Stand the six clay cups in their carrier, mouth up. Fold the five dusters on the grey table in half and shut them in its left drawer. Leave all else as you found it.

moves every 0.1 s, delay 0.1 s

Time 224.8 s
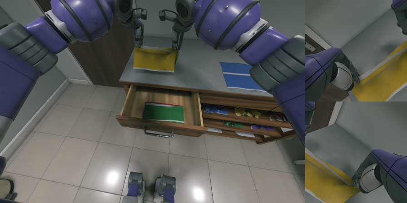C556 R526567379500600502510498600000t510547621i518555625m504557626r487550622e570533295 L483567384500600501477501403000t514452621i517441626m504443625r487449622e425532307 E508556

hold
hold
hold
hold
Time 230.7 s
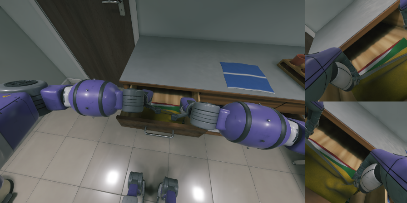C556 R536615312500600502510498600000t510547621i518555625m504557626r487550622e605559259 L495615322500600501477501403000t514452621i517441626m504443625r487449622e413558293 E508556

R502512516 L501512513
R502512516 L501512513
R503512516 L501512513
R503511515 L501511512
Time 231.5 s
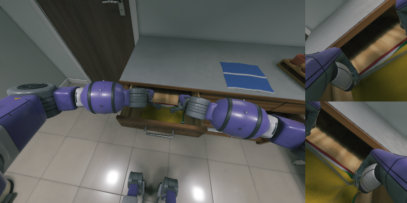C556 R538625324500600502510498600000t510547621i518555625m504557626r487550622e601562262 L496625332500600501477501403000t514452621i517441626m504443625r487449622e416561293 E508556

R502504507 L500504506
R501501503
L500500500
hold
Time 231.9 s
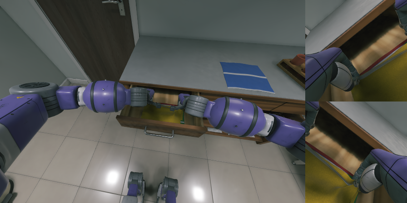C556 R539626327500600502510498600000t510547621i518555625m504557626r487550622e600563263 L496626334500600501477501403000t514452621i517441626m504443625r487449622e418561294 E508556

hold
Rt508522489 Lm500509495
Rt507512494i502489495m500495497r500506500 Lt504489494i503515494m500504497r500495500
Rt505492501i502505499m500506499r500511500 Lt502509501i504499498m500493499r500486501
Rt504477503i503515500m500512499r500520500 Lt501523503i503489499m501488500r500483500
Rt505474504i502516501m500514500r500515500 Lt500526504i501487500m500486501r501489499
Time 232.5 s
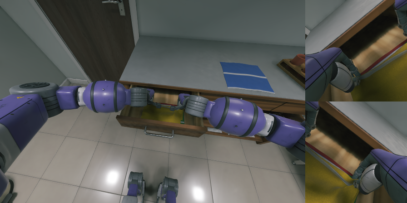C556 R539626327500600502510498600001t512543621i520558624m504560625r487558622e600563263 L496626334500600501477501403001t515456621i521441625m504440624r487440622e418561294 E508556

Rm500509501r500509500 L500500500r500492499
Rt500493500r500504500 Lt500507500i500496500m500496500r500495500
Rt500499500i500501500 Lt500501500
hold
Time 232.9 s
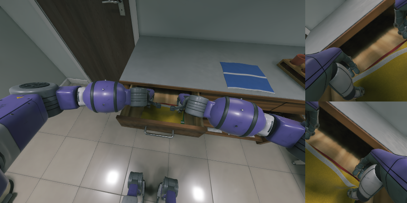C556 R539626327500600502510498600036t515521624i521572626m504572626r487571622e600563263 L496626334500600501477501403035t515478624i521428625m504428625r487429622e418561294 E508556

hold
Rt500501500
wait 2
R500494499e502495502 L500494499
R500488498e503492503 L500488499
R500483498 L500483498
R499482497 L500481496
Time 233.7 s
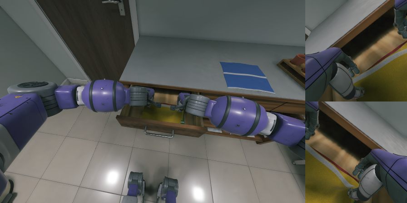C556 R539624326500600502510498600035t515522624i521572626m504572626r487572622e601561263 L496624334500600501477501403035t515478624i521428625m504428625r487428622e417560294 E508556

R500481495 L498480494
R502480491 L497480492
R504477487 L497477488
R505475484 L496475484
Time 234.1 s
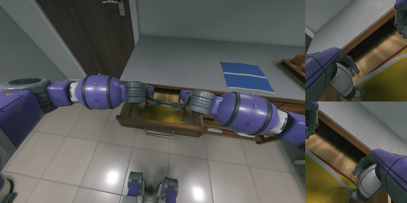C556 R539616324500600502510498600035t515522624i521572626m504572626r487572622e603558263 L496616331500600501477501403035t515478624i521428625m504428625r487428622e415557294 E508556

R507473481 L494474480e491488500
R507474480 L494475479e492487501
R505484486 L496483486
R502494495
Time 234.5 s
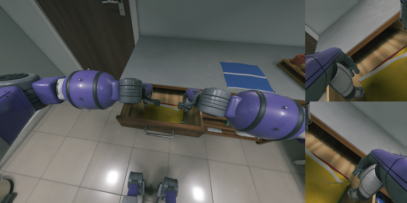C556 R541605317500600502510498600035t515522624i521572626m504572626r487572622e608553259 L493605324501600501477501403035t515478624i521428625m504428625r487428622e411553294 E508556

hold
hold
hold
hold
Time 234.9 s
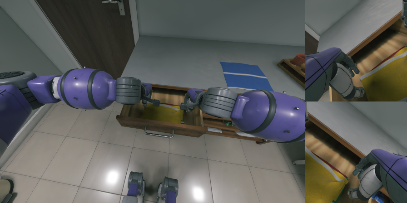C556 R542603315500600502510498600035t515522624i521572626m504572626r487572622e609553258 L493603322500600501477501403035t515478624i521428625m504428625r487428622e411552294 E508556

R501506505i500499500m500499500
R501513510500501500500r500499500e496502504
R501516512500502500500t500501500i500499500
R500515512500502500500t499500500i500499500m500499500
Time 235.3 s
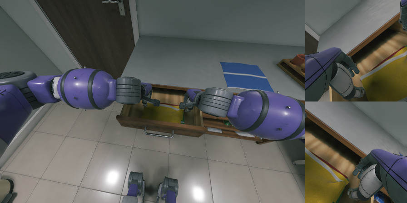C556 R542607318500600502511498599034t515522624i521571626m504571626r487571622e608553259 L493603322500600501477501403035t515478624i521428625m504428625r487428622e411552294 E508556

R500516511t500505499i500496499m500498499
R501516511500502500500t500501500i500499500m500499500r500499500
R501515512500502500500t500503500i500498500m500498500
R501515511499502500500t500499500i500501500m500500501
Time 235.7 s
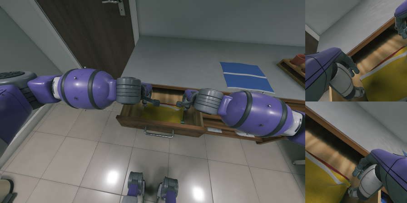C556 R542614323500600501513499599030t515525624i521569625m504570625r487570622e606556261 L493603322500600501477501403035t515478624i521428625m504428625r487428622e411552294 E508556

R501509507t500499500m500500499
Rm500501500
R500500501501500500500
R500500500
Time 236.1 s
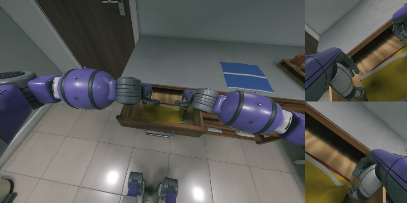C556 R543617325500600500515500599030t515524624i521569625m504570625r487570622e604558262 L493603322500600501477501403035t515478624i521428625m504428625r487428622e411552294 E508556

hold
R500501499t500502500i500498500m500497499r500498500
R499506499t500503500m500498500
R497512499t501510498i500495499m500497499r500496500
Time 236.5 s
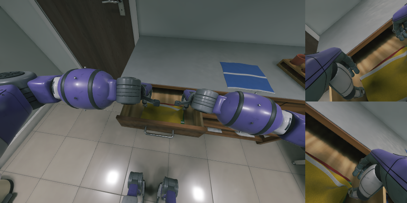C556 R543617325500600501515499599028t515525624i521568625m504568625r487569622e604558262 L493603322500600501477501403035t515478624i521428625m504428625r487428622e411552294 E508556

R497516498t500503500i500497500m500497500
R497516498t500507498i500496499m500497499e496505501
R498514499t499497501i500501500m500499500
R499511500t500504500i500498500m500499500
